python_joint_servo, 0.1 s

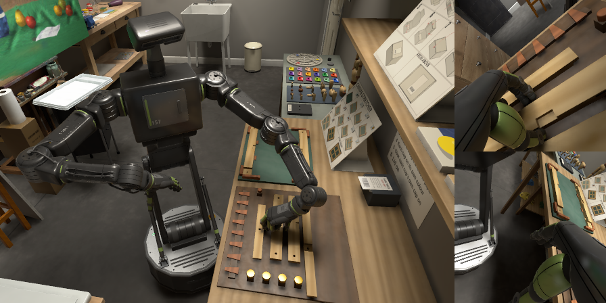R joints 82 45 -90 109 118 -72 -71, 346 -98 155, 0 1 -100, -62 78 0, 96, tips 15 -12 123, 21 106 124, 4 106 125, -13 107 122, -28 104 102. L joints 70 29 -82 34 115 -92 -120, 531 275 30, 0 0 -100, 50 87 0, 46, tips 15 -16 125, 24 -77 126, 7 -77 126, -10 -40 66, -21 -39 60. Torso joints 442. Base. Camera 1122 -114 926, -75 26 -61, 35 94 -3
right.servo_j([1.437, 0.780, -1.564, 1.910, 2.055, -1.254, -1.231])
right.gripper.move(0.096)
right.move_thumb(0.015, -0.012, 0.123)
right.move_index(0.021, 0.106, 0.124)
right.move_middle(0.004, 0.106, 0.125)
right.move_ring(-0.013, 0.107, 0.122)
right.move_little(-0.028, 0.104, 0.102)
left.servo_j([1.226, 0.514, -1.427, 0.585, 2.001, -1.613, -2.090])
left.gripper.move(0.046)
left.move_thumb(0.015, -0.016, 0.125)
left.move_index(0.024, -0.077, 0.126)
left.move_middle(0.007, -0.077, 0.126)
left.move_ring(-0.010, -0.040, 0.066)
left.move_little(-0.021, -0.039, 0.060)
torso.move(0.442)
base.move(0.000, 0.000, 0.000)

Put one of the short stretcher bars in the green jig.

left.servo_j([1.226, 0.514, -1.427, 0.584, 2.001, -1.613, -2.091])
left.gripper.move(0.037)
left.move_thumb(0.015, -0.021, 0.125)
left.move_index(0.024, -0.072, 0.126)
left.move_middle(0.007, -0.071, 0.126)
